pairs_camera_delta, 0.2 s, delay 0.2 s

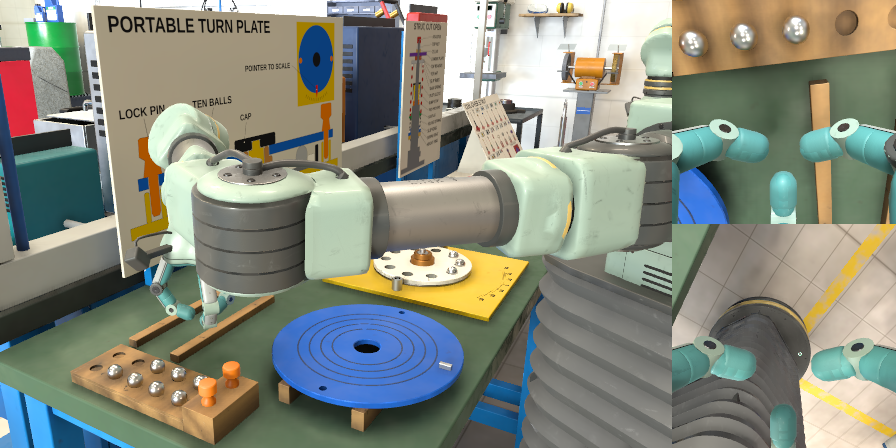R 591 -92 1110, -1 95 31, 90 14 -41, 40, tips 0 -28 133, 24 14 133, -24 13 133. L -176 127 778, 1 95 31, -99 -3 12, 24, tips 0 20 133, 17 -10 132, -17 -10 133. Base. Camera 424, 1 -95 -31

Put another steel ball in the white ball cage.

R: position x=+0 y=+0 z=+0 grip=-1 thumb thumb_x=+0 thumb_y=-1 thumb_z=-1 index index_x=+0 index_y=+0 index_z=+0 middle middle_x=+0 middle_y=+0 middle_z=+0 | L: position x=-89 y=+20 z=-56 rotation rx=+0.2 ry=-3.2 rz=-0.5 grip=-1 thumb thumb_x=+0 thumb_y=+0 thumb_z=+0 index index_x=+0 index_y=+0 index_z=+0 middle middle_x=+0 middle_y=+0 middle_z=+0 | base forward=+0 left=+0 turn_left=+0.0
